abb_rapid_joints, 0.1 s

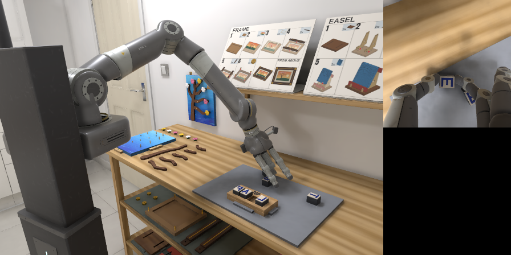R joints 10 65 -42 100 84 31 18, 520 -452 40, 22 -30 -93, -74 -68 4, 30, tips 0 -28 175, 30 115 165, 0 26 178, -30 119 162. Torso joints 871. Camera -496 -721 555, 82 50 -30, 50 -86 -6
MoveAbsJ [10.1,65.2,-42.5,100.4,84.4,31.3,17.7], vmax, fine, tool0;
g_MoveTo 30.1;
Set_thumb [0.0,-27.9,175.4];
Set_index [30.3,115.0,165.3];
Set_middle [0.0,25.5,177.6];
Set_ring [-30.3,118.7,161.9];
Set_torso [871.4];

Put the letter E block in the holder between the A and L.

MoveAbsJ [8.6,63.6,-44.6,101.5,81.5,32.7,20.2], vmax, fine, tool0;
g_MoveTo 14.9;
Set_thumb [0.0,-12.4,170.8];
Set_index [30.3,110.0,168.3];
Set_middle [0.0,1.5,168.6];
Set_ring [-30.3,110.7,167.9];
